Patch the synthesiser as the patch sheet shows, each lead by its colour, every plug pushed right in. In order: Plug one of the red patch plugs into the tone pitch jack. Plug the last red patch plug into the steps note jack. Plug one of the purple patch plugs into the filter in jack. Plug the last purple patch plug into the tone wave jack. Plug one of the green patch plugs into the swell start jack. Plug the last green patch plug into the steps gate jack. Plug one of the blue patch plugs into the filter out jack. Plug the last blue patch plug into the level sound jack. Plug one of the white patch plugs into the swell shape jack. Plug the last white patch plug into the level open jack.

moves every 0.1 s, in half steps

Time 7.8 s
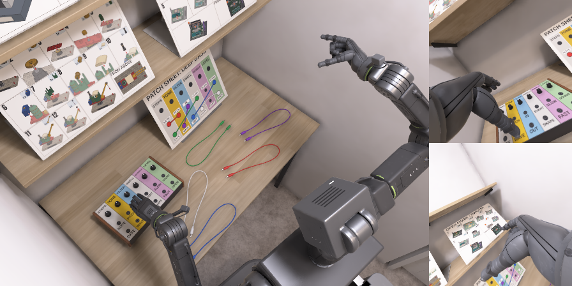C559 R584668427407529522521491597061t513489603i513589604m505537562r491534555l482532550e672711383 L458792356480592534577536447081t513510603i518411604m503410605r489410602l476412586e509798268

L496544448469496517500e538508483
hold
hold
hold
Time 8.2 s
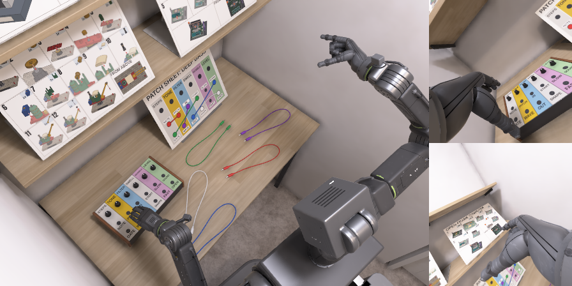C559 R583668428407529522521491597061t513489603i513589604m505537562r491534555l482532550e672711383 L457797350473594521575534444081t513510603i518411604m503410605r489410602l476412586e514799266

hold
R501498494
hold
hold
L500498496
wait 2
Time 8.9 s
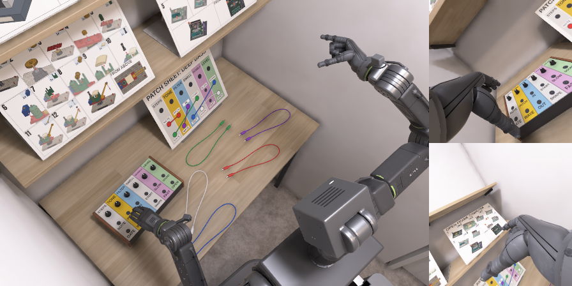C559 R583668428407529523521491597061t513489603i513589604m505537562r491534555l482532550e672711383 L457797349472594520575534444081t513510603i518411604m503410605r489410602l476412586e514799266

hold
R493512495500498496500t500503501i500497501 L503490508502502501500t500497501i500503501m500503500r500503500l500502501
R486530496500494489500t500508501i499492501 L505480524504506500500t500492501i500509501m500509500r500509500l500506503
R471560496499488476500t500511497i500489496 L510462548506514501500t500488501i500512501m500512500r500512500l500508504
